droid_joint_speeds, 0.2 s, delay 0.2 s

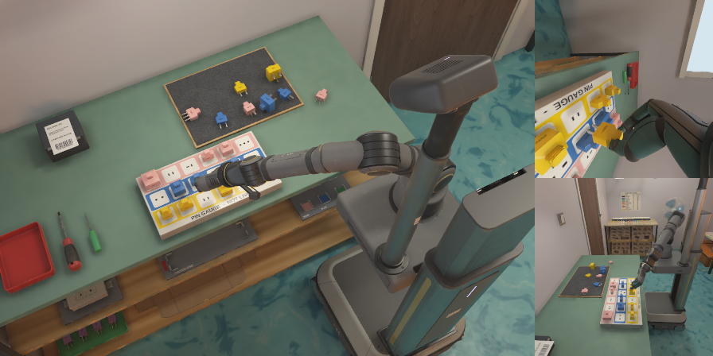R joints -96 38 -37 94 -32 5 2, 346 510 128, 69 -2 -72, 2 100 -1, 6, tips 14 26 104, 14 49 105, 6 38 52. Torso joints 486. Base. Camera -448 663 1415, 48 -21 -85, -44 -90 -3

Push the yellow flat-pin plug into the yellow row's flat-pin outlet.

[-0.07, 0.08, -0.08, 0.02, 0.05, -0.06, 0.03, 1.00, -0.007, -0.062, 0.040, -0.015, 0.057, 0.042, 0.000, 0.000, 0.000, 0.000, 0.000, 0.000, 0.00]
